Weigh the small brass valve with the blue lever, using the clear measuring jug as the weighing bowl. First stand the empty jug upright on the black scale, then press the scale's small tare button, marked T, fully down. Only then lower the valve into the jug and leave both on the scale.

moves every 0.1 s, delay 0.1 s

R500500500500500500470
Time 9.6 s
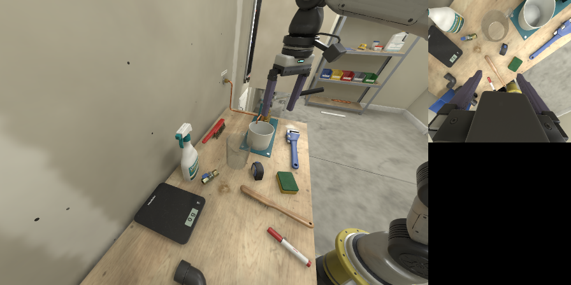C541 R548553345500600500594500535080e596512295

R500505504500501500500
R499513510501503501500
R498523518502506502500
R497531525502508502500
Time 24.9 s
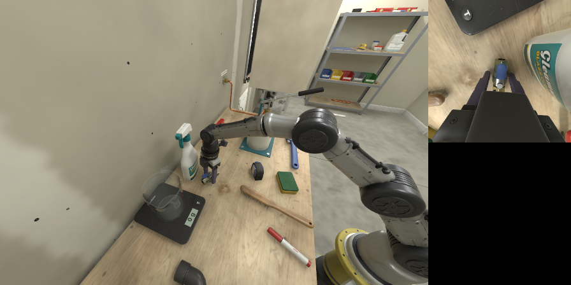C541 R496637346497600497435500576036e554546312

hold
hold
R500489500500502500500
R500477500500504501500
R499463499500506502500
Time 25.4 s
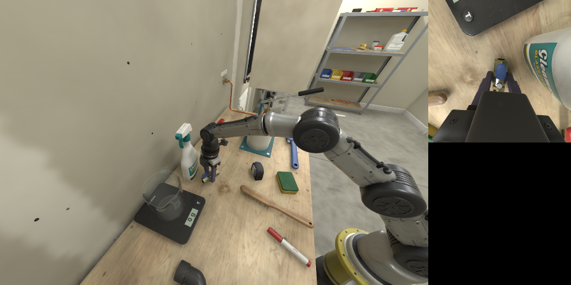C541 R496634346497600497437500577033e555545312

R499455495500508502500
R497452490499512503500
R496455485499515504500
R494460482499516504500
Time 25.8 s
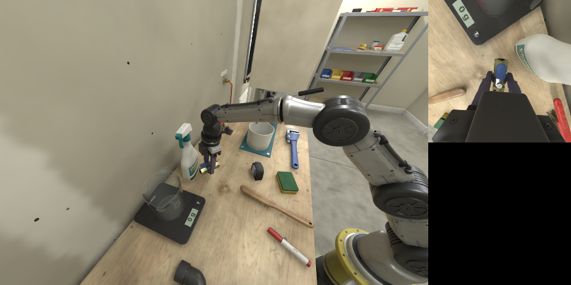C541 R495615343492600497449499586033e560537308

R492464479499516504500
R488469477499516504500
R483472477499516505500
R476476477499516505500
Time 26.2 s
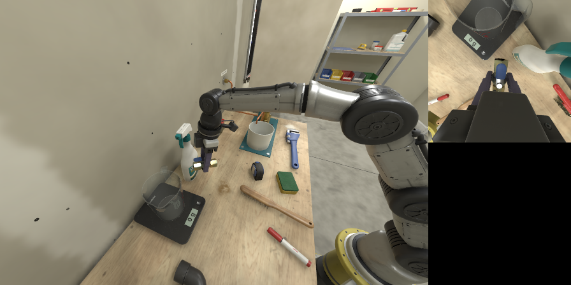C541 R490600333485599499473497596033e564530301

R470480477499516505500
R464485476499516505500
R459487475499515506500
R457490475499514505500
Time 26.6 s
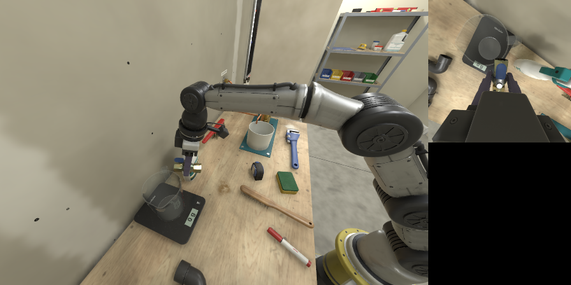C541 R476592322477597502497497600033e560531296

R458491477499514505500
R468496482499514505500
R478499488499513505500
R489500494499508502500
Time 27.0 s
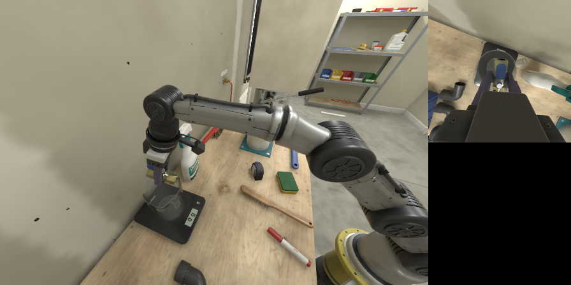C541 R460590313471596506519499598033e548541291

R497501498499504498500
R500501500499501498500
hold
hold
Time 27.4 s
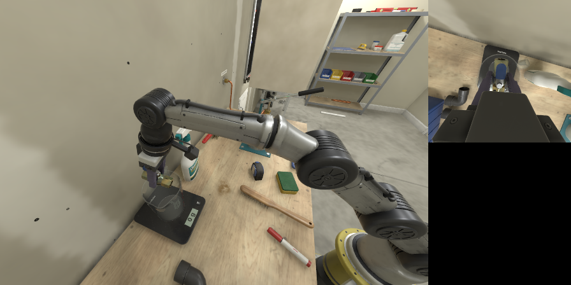C541 R458590312473596507524500597033e545545291

hold
R500509500499500498500
R501520500499500496500
R501530500499500495500
R501534499499500494500
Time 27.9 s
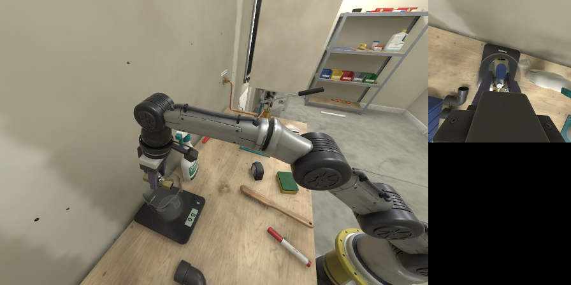C541 R458595313476597506524500597033e543547291

R501537499498500493500
R500536500498500494500
R501537500498500494500
R501535500499500494500
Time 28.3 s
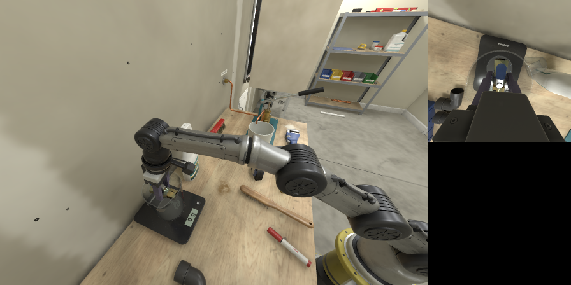C541 R459611312485599503524500597033e539555292

R501529500499500494500
R500522500499500496500
R500516500
R500513500500500499500
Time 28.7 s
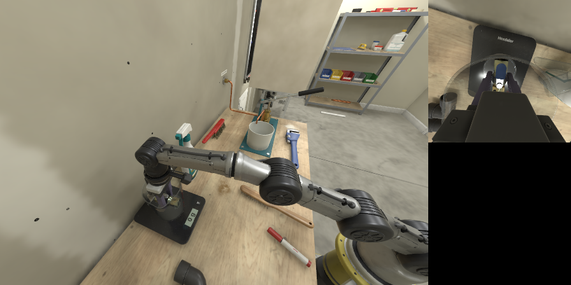C541 R459624312493600502524500597033e534565294

R501511500
R501512499500500499500
R500510500
R500510500
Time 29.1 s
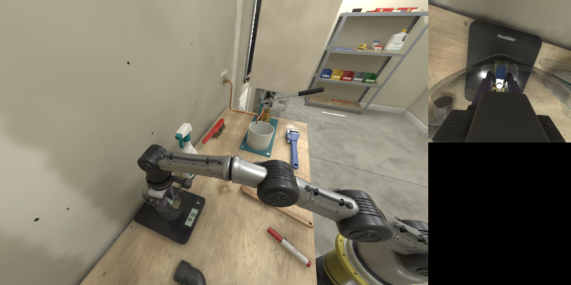C541 R459630312494600502524500597033e533567294

R500505500
hold
hold
R500499500
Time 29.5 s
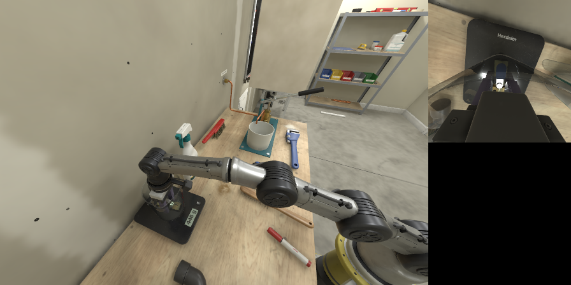C541 R459632312495600501524500597033e533567294

hold
hold
hold
R500500500500500500515
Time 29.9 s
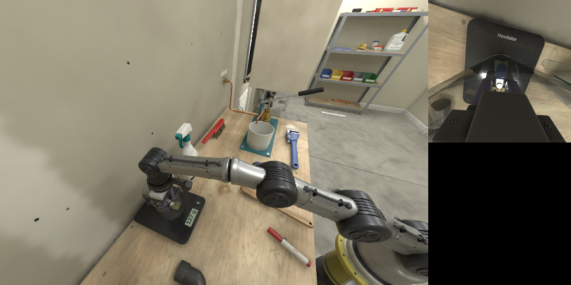C541 R459632312495600501524500597033e533567294

hold
hold
hold
R500498500
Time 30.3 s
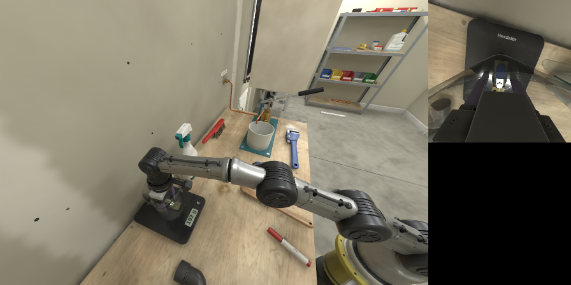C541 R459632312495600502524500597048e533567294

R500491500
R500483500500500501500
R500478500500500502500
R499471500501500503500
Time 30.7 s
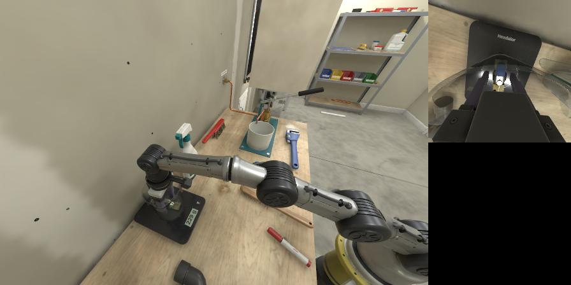C541 R459628312494600502524500597048e533566294

R499463500501500505500
R499455500502500508500
R500452501502500508500
R500451500502500508500
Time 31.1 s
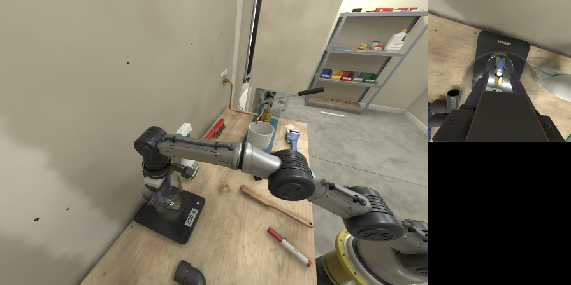C541 R459612312486599504524500597048e538556292

R503451499502500509500
R511454497502500508500
R525462494
R535471491
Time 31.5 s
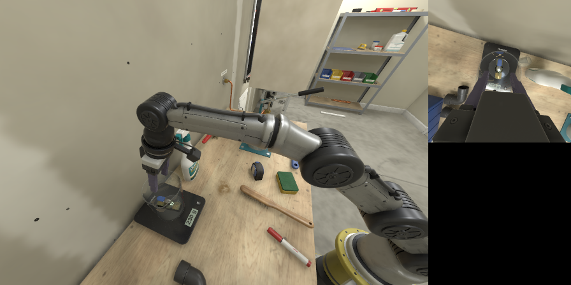C541 R461590312473596507524500597048e547541290

R538477491
R534483492500500500532
R524488494
R514493496
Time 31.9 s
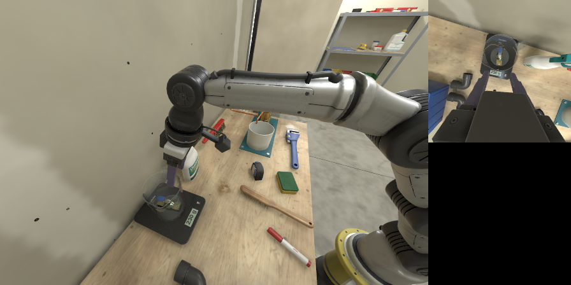C541 R476579308472596507524500597051e564525286

R506497498
hold
R500500500
hold
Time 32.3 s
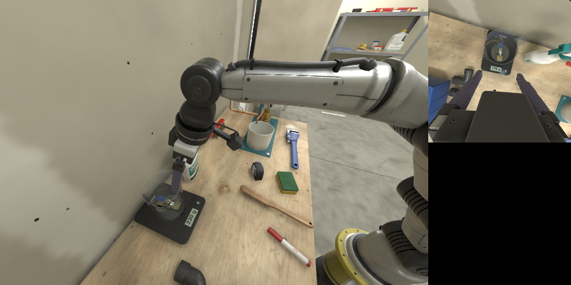C541 R480578307472596507524500597080e568522285

hold
hold
hold
hold
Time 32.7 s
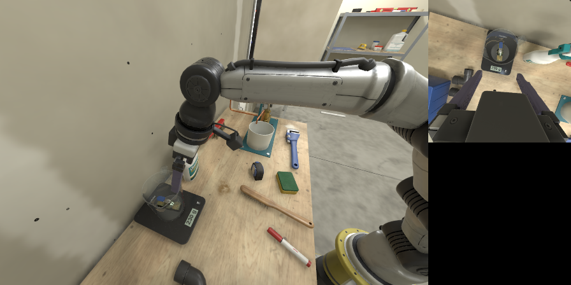C541 R480577307473596507524500597080e568522285

hold
hold
hold
hold
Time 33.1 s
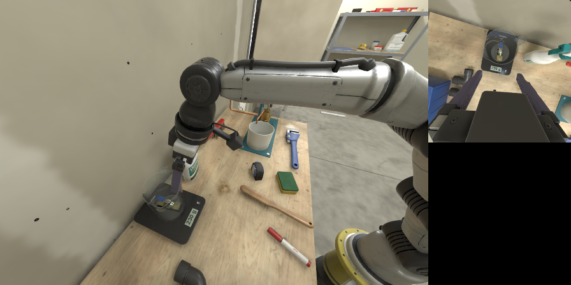C541 R480577307473596507524500597080e568522285

done
